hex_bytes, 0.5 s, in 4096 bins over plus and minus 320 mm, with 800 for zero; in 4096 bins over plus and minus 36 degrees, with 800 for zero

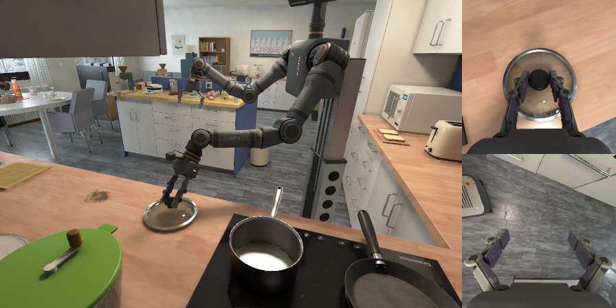R -227 287 1312, -23 95 -21, -97 -22 7, 106. L -191 460 659, -40 77 -50, -78 0 63, 39. Camera 1428, 1 40 92, 100 -3 0

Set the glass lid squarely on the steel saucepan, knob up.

8038018018008008000008D5788703874802778B85
